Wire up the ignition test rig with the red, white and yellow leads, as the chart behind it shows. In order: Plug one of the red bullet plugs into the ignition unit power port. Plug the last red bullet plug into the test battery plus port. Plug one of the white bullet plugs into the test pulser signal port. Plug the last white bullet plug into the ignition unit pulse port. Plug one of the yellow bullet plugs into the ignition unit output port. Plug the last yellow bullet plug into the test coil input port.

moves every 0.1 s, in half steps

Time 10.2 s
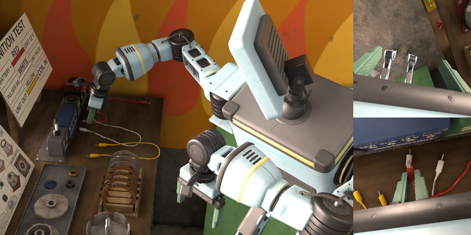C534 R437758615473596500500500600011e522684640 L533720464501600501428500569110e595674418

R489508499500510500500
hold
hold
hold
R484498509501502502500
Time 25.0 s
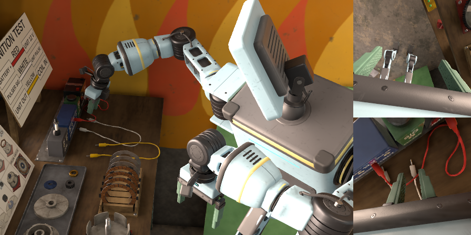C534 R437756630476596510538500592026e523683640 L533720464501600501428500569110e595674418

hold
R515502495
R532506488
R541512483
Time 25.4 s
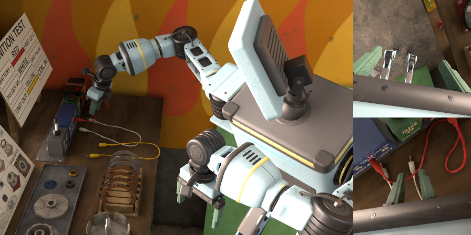C534 R440756629476597510538500593026e525682641 L533720464501600501428500569110e595674418

R541518483
R533530486
R526538490e510506505
R517538493498502499500
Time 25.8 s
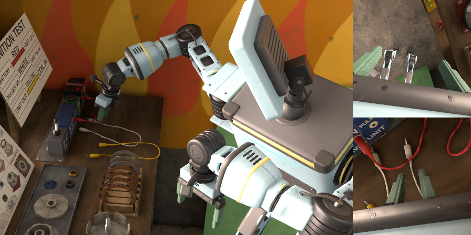C534 R448762626476597510538500593026e529681643 L533720464501600501428500569110e595674418

R504534499
R480524508500500500500
R457512517
R448504520
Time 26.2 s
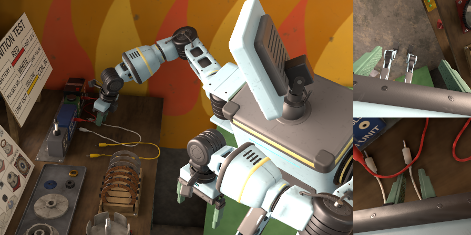C534 R444768628476597510539500592026e525683641 L533720464501600501428500569110e595674418

R451502519
R470500511
hold
hold
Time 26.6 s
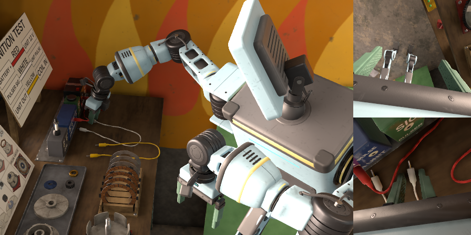C534 R437768630476597509539500592026e520685639 L533720464501600501428500569110e595674418

R501500502500500500474
hold
hold
hold
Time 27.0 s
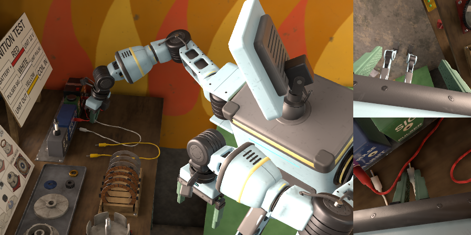C534 R437768631476597509539501592011e520685639 L533720464501600501428500569110e595674418

hold
hold
R519498492
R539498484e531492513
R550494479
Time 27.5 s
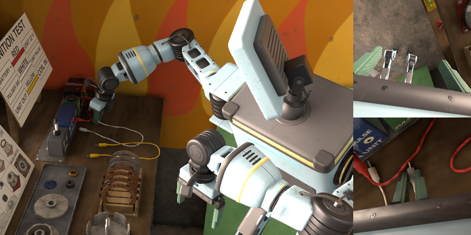C534 R443767628476597510539500592011e523684641 L533720464501600501428500569110e595674418

R550488479500500500500
R534472488500494500500
R510452499500488500500
R491442519499478498500
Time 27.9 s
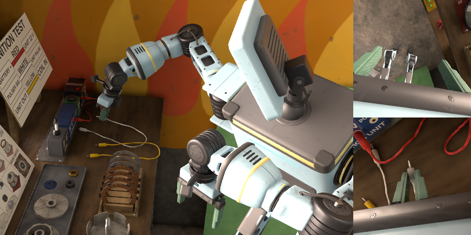C534 R448760627475597508532500595011e530680643 L533720464501600501428500569110e595674418

R476444539499470498500
R457474551500468500500e490520501
R442508551501468502500
R443526534500474500500
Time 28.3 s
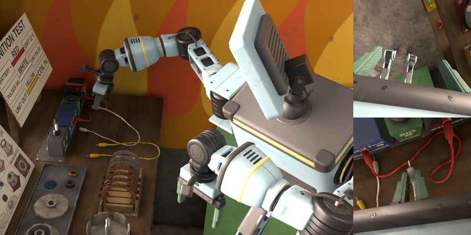C534 R439756637474597502509501600011e528683643 L533720464500600501428500569110e595674418

R457524515502482499500
R478514503
R494504500501498502500
hold
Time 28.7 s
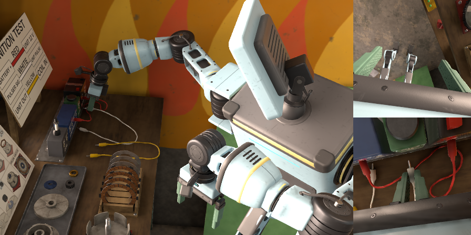C534 R434759638474597501504500600011e523686641 L533720464501600501428500569110e595674418

hold
R492500507
R481500514
R480500510
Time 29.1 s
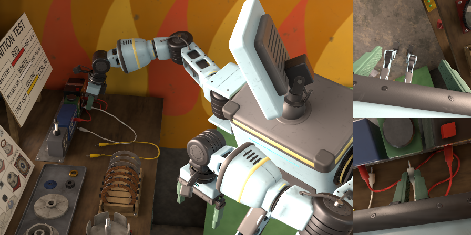C534 R432759640474597500504500600011e521687640 L533720464501600501428500569110e595674418

R485500505
R488498502
R489498499
R489500499
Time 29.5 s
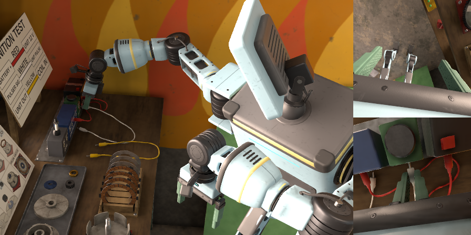C534 R429758640474597501504500600011e518688639 L533720464501600501428500569110e595674418

R486500502
R482500501
R478500503
R475500501
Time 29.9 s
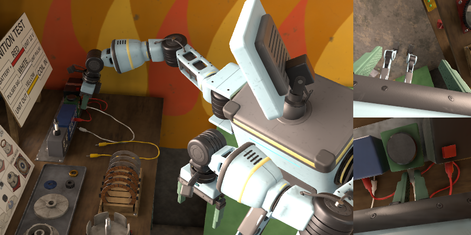C534 R427758640476597500503501600011e515689637 L534720464500600501428500569110e595674418

R471502502
R478502503
hold
R490502503
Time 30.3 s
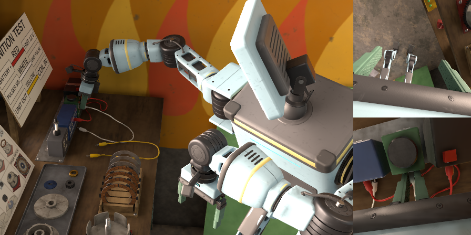C534 R426759640476597500503501600011e513689636 L534720464500600501428500569110e595674418

R501502502
R502500501
hold
R500500500
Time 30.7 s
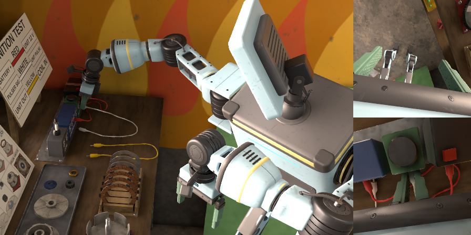C534 R426759640474597501504500600011e515688637 L533720464501600501428500569110e595674418

hold
R500500500500500500515
hold
hold
hold
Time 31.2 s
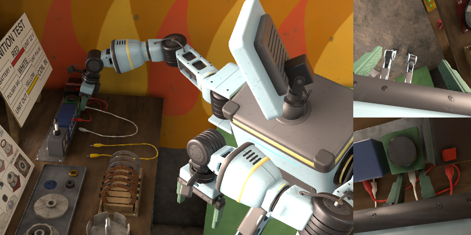C534 R426759640474597501504500600026e515688637 L533720464501600501428500569110e595674418

R502498499
R505484496500502500500
R512468490500506500500
R522462468500512500500
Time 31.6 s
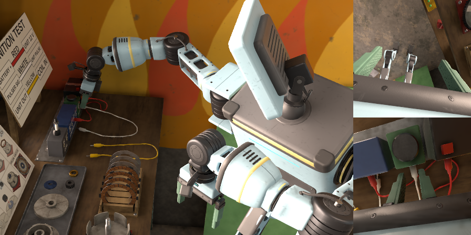C534 R428754638474597502507500600026e517687638 L533720464501600501428500569110e595674418

R529466445500518500500e524484511
R530480428500520500500e517490507
R529494422500520500500
R527506423500520500500
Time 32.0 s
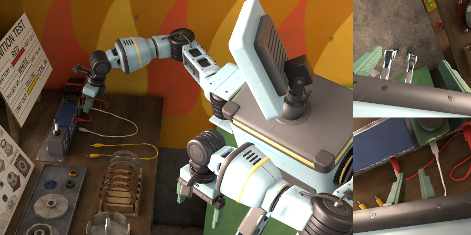C534 R435750623474596506522500598026e521684640 L533720464501600501428500569110e595674418

R525512425500520500500
R522518441499516498500
R515516460499512498500
R507510481
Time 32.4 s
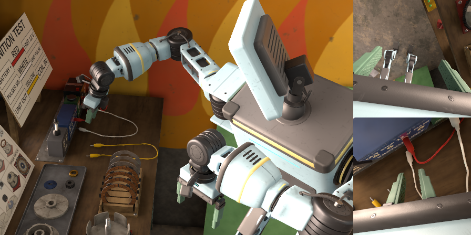C534 R439754611476597509532499595026e519683639 L533720464501600501428500569110e595674418

R503502495498502501500
hold
R500500500
R500504500500500500496
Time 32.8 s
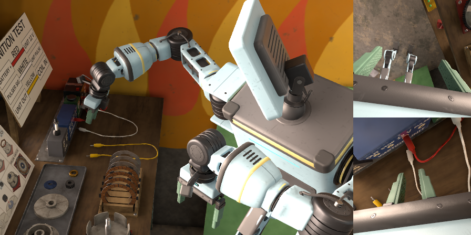C534 R439754611475597508533500594026e519683639 L533720464501600501428500569110e595674418

R499516498
R499530498
R499542498
R499546498
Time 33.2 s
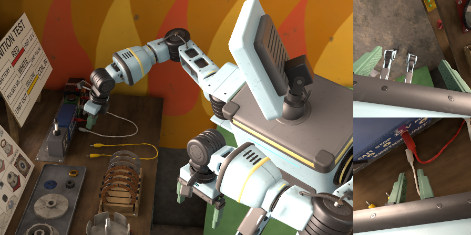C534 R439761611476597508533500594022e518683638 L533720464501600501428500569110e595674418

R499540498
R498532501
R487522504
R472512511
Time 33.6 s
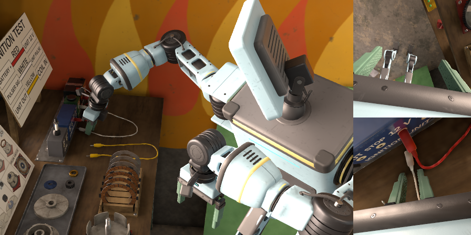C534 R437767611475597508533500594022e515685637 L533720464500600501428500569110e595674418

R466506512e478520490
R467502510
R476498505
R487498500
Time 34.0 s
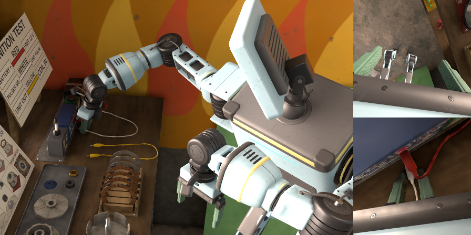C534 R432768614476597508534500594023e512687635 L533720464500600501428500569110e595674418

R493496496501498502478
hold
hold
hold
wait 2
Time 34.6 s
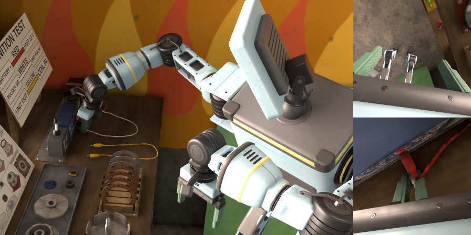C534 R432768614476597509533500594011e512687635 L533720464500600501428500569110e595674418

R503494491
R512494486
R521490485
R526486488
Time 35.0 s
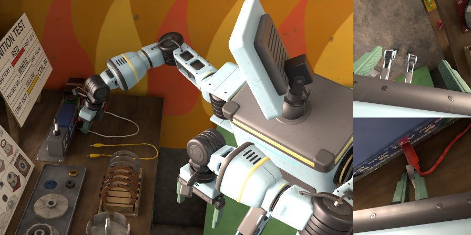C534 R434767612475596508533500595011e513686636 L533720464501600501428500569110e595674418

R522472496499496498500
R511456503499490498500
R512446517500482500500
R514446533501476502500
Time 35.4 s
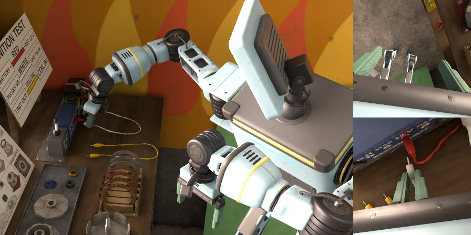C534 R438759613475597507525500597011e519683639 L533720464501600501428500569110e595674418

R509472551500474500500
R497506559500474500500e522506510
R481524539500480500500e501516502
R474524516500488500500
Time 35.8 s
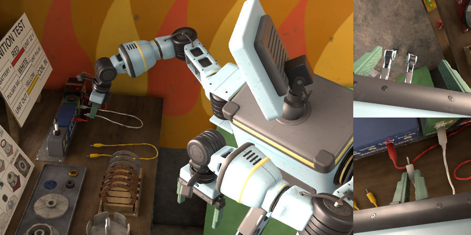C534 R438758623474596502507500600011e523684641 L533720464501600501428500569110e595674418

R482514503
R494504500501498502500
R500500500
hold
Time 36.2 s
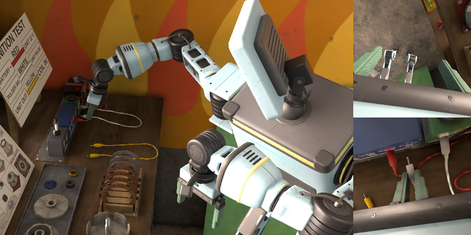C534 R435759624473596501505500600011e522685640 L533720464501600501428500569110e595674418

hold
R491500505499500498500
R483498512
R480498510
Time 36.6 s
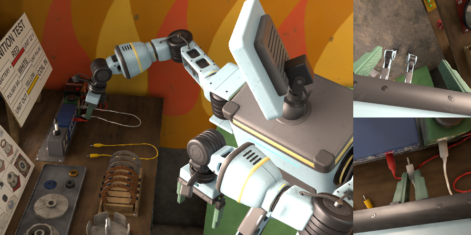C534 R434759625474597501504500600011e520685639 L533720464501600501428500569110e595674418

R485500505
R488500502
R490500501
R488500502
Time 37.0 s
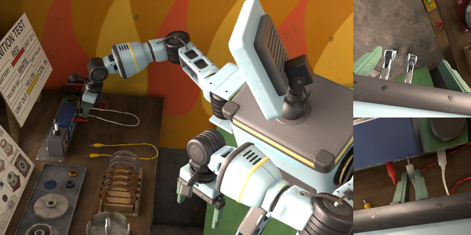C534 R431759626474597501505500600011e518686638 L533720464501600501428500569110e595674418

R485500500
R484500501
R477502501
R475502501
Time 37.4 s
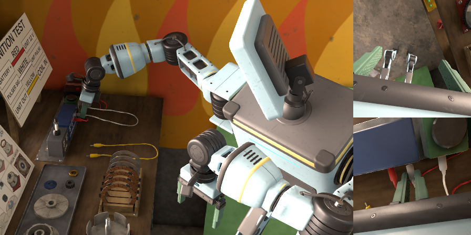C534 R428759626475597501504500600011e515687637 L534720464500600501428500569110e595674418

R471502500
R475502501
hold
R490502501
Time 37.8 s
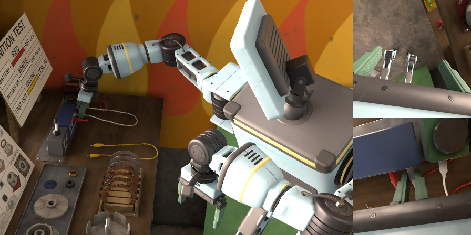C534 R427759626477597501504500600011e513688636 L534720464500600501428500569110e595674418

R500502500
R502502499
hold
hold
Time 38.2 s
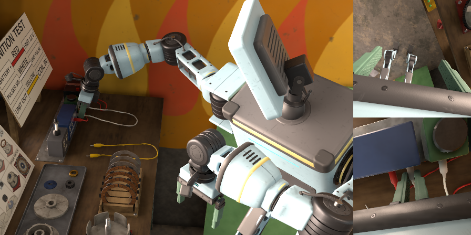C534 R427759626474597501505500600011e515687637 L533720464501600501428500569110e595674418

R500500500500500500515
hold
hold
hold
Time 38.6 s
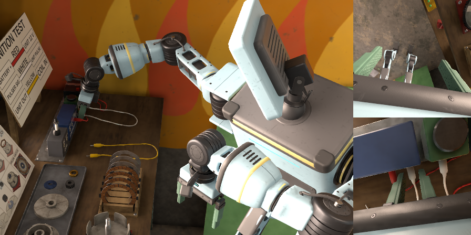C534 R427759626474597501505500600026e515687637 L533720464501600501428500569110e595674418

R505490496
R512470492500498500500
R525460473500494500500
R541462442500492500500e529490514
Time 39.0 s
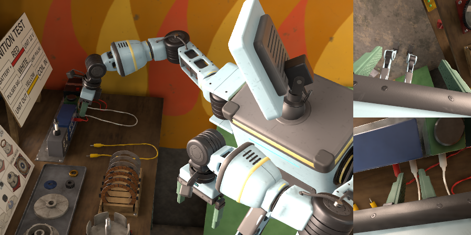C534 R430754623474596501503500600026e518685638 L533720464501600501428500569110e595674418

R550474418500490500500
R550488410499488498500
R549502408499488498500
R549512406499490498500
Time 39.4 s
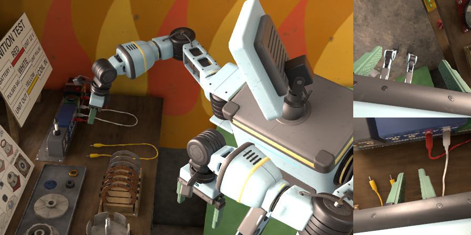C534 R441751604474597499494500600026e522683640 L533720464501600501428500569110e595674418

R543520420499490498500e491506497
R529526445500490500500
R516522470
R507510488
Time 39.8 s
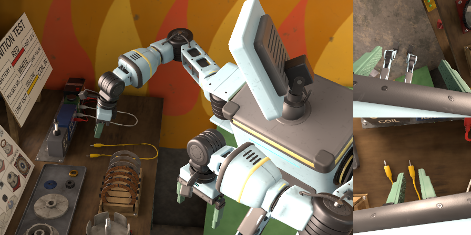C534 R448756591474597498488499599026e520683639 L533720464501600501428500569110e595674418

hold
hold
hold
R501516502
R502530501
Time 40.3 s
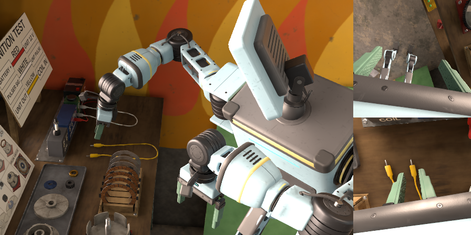C534 R448757591475597497488500599026e519683639 L533720464501600501428500569110e595674418

R502540499
R500540500498500501500
R500536500
R501526502
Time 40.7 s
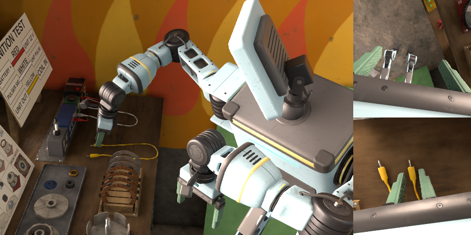C534 R448765591475597497488501599026e517684638 L533720464501600501428500569110e595674418

R500516500
R500510500
hold
hold
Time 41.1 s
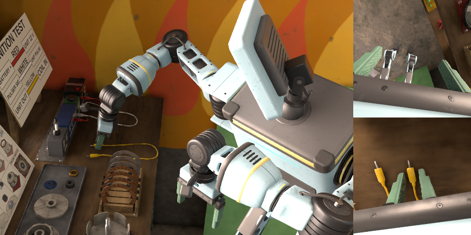C534 R448768591474597497488500599026e516684637 L533720464501600501428500569110e595674418

R500500500500500500474
hold
hold
hold
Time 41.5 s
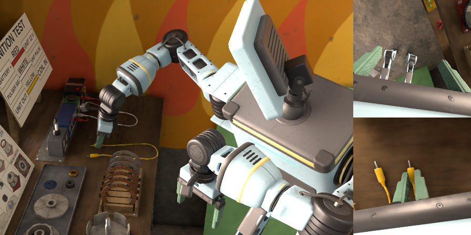C534 R448768591474597497488500599011e516684637 L533720464501600501428500569110e595674418

hold
hold
R500476500500502500500
R499452502500506500500e515500508
R488436510500510500500
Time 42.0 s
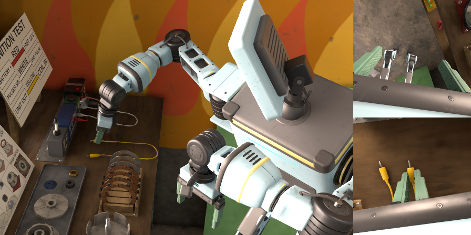C534 R448761591474597497491500600011e518684638 L533720464501600501428500569110e595674418

R473434521500512500500
R452466529502514499500
R437504532502514499500
R440524522500510500500
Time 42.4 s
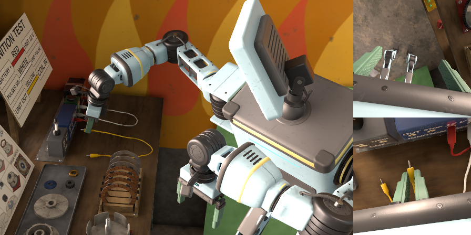C534 R437756597475597500501500600011e515685637 L533720464501600501428500569110e595674418

R457524511501506502500
R480514502
R494504500
hold
hold
